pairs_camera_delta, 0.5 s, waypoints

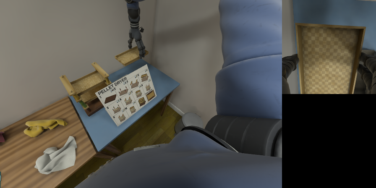R -42 -358 795, 1 60 80, 66 60 -45, 134, tips 0 -79 177, 15 77 178, -15 77 178. Base. Camera 1483, 0 -60 -80

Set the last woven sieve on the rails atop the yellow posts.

position x=-110 y=+45 z=-94 rotation rx=-0.5 ry=-0.1 rz=+0.0 grip=-15 thumb thumb_x=+0 thumb_y=+24 thumb_z=+3 index index_x=+0 index_y=-20 index_z=+3 middle middle_x=+0 middle_y=-20 middle_z=+3
